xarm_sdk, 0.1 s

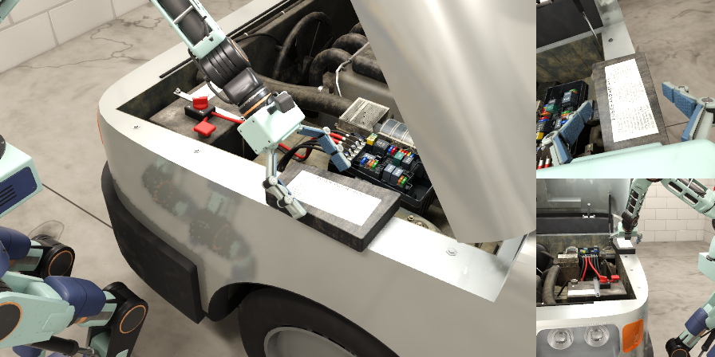R 364 -540 103, -2 -78 -63, -100 2 0, 138. Camera -238 -823 738, 61 41 -68, 57 -82 2
arm.set_servo_cartesian([363.8, -540.2, 103.0, 179.7, -51.1, -90.8])
arm.set_gripper_position(850)

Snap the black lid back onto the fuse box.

arm.set_servo_cartesian([364.5, -543.2, 97.0, 179.9, -51.1, -90.8])
